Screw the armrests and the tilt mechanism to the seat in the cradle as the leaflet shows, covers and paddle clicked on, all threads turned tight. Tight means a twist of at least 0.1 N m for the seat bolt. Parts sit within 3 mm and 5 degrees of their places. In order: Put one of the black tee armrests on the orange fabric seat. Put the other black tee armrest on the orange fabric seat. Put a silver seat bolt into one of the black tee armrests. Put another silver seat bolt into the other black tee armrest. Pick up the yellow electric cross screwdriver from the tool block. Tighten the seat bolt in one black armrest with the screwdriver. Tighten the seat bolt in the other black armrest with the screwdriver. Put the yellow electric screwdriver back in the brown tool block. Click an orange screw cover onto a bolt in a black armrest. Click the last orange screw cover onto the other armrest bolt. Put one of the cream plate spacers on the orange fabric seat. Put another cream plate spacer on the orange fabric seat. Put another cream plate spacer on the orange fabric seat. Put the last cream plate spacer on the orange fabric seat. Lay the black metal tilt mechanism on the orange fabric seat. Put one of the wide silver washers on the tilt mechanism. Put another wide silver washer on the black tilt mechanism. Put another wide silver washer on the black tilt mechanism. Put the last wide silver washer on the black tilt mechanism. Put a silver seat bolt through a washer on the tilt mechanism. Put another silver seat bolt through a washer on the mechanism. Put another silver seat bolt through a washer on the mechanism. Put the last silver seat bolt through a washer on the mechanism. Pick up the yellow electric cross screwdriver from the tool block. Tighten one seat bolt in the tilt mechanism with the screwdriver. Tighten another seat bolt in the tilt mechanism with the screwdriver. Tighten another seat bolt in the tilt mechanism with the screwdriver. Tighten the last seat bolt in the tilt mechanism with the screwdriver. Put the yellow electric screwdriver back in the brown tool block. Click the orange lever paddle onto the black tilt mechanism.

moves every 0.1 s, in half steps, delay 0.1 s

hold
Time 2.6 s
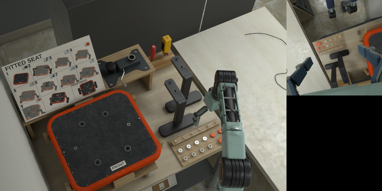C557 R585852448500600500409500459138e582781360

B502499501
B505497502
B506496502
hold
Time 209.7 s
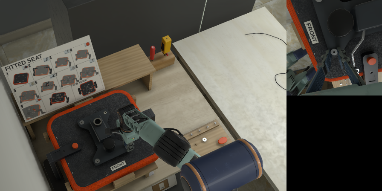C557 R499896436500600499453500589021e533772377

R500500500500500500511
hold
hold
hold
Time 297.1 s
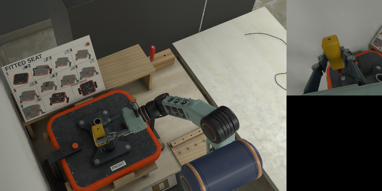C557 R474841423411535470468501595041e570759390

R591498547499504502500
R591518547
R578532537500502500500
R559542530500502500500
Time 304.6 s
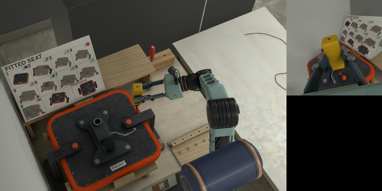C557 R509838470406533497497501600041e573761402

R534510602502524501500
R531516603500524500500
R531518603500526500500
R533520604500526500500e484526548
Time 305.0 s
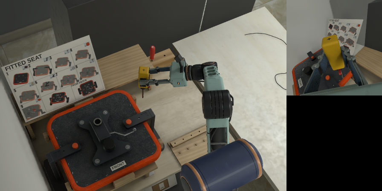C557 R516841493407534513514501599041e571766412

R533522599502524501500
R530526600502524501500
R532528601500526500500
R532528601500526500500
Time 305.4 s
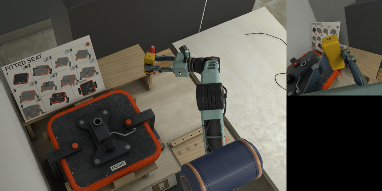C557 R523846516410533529532501595041e568772424

R532530601502526501500
R531532599502524501500
R531534599500524500500e492544545
R529536598500526500500e489546543
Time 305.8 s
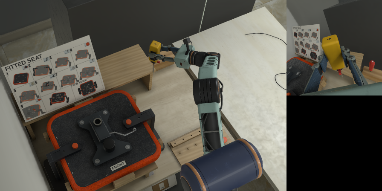C557 R530853538417533544548501588041e568781435

R529538598503526499500
R530538596503526499500
R533540595502526501500
R529542593500524500500
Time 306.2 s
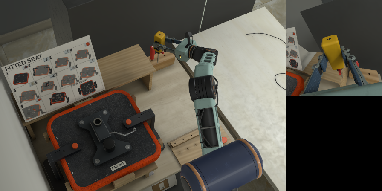C557 R536862560427533559563501578041e567792445

R530544591500524500500
R529548593502526501500
R529552589502526501500e498574537
R526554585500524500500
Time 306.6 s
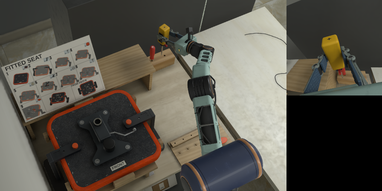C557 R542873580438533571575501566041e568806454

R524560584501526498500
R525566578503526499500
R519568558502522501500
R513566537502518501500
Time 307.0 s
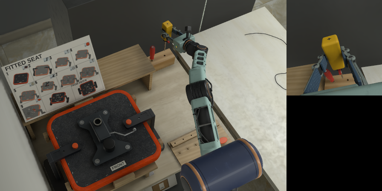C557 R548887598451534581586501551041e570825462

R507550519502512501500
R499534506
R497516501
hold
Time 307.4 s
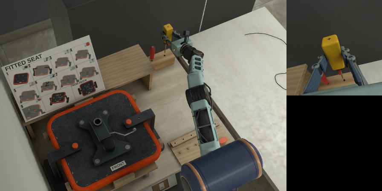C557 R549897602457533584589501545041e571837464

hold
hold
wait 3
R501496498
hold
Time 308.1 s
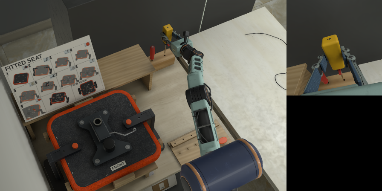C557 R549897602457533584589501545041e571837464

hold
R500498500501500498500
hold
R500506500
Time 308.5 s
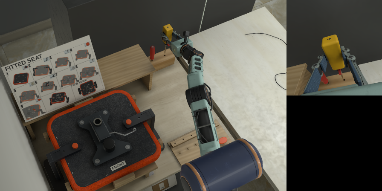C557 R549897602457533584589500545041e571837464

R500518500502500501500
R501524503504500502500
R501520503
R500516500
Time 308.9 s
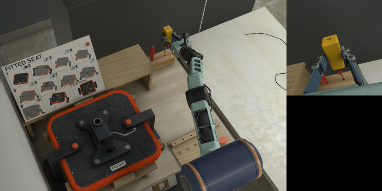C557 R549900602457532584589500545041e572840464

R501514498
R501520498
R501528498e499526502
R500540500
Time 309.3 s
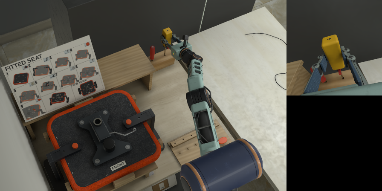C557 R549905602457532584589500545041e573844465

R498550499
R501548498
R501536498
R501522498
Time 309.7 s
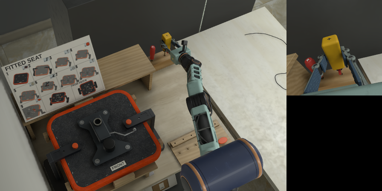C557 R549915602457532585589500545041e574854465

R501514498
R500508500
hold
hold
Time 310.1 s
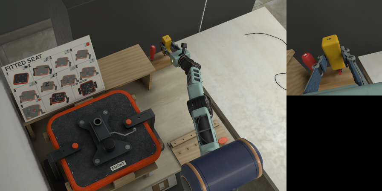C557 R549919603457532585589500545041e576859464

hold
R498498499500500500525
hold
hold
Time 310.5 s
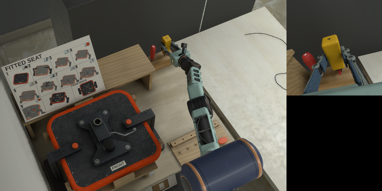C557 R549919603457532585589500545041e576859464

R503504499
hold
hold
hold
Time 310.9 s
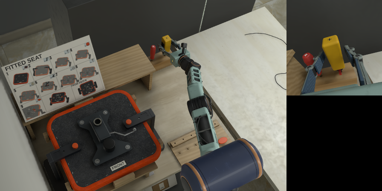C557 R549919602457532585589500545066e576858464

hold
hold
hold
R500502500
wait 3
R510492483
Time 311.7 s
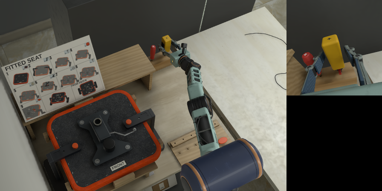C557 R549919602457532585589500545066e576859464

R521484461e473416505
R531472439498496499500
R538470425493492497500
R542470420486482491500e499408493
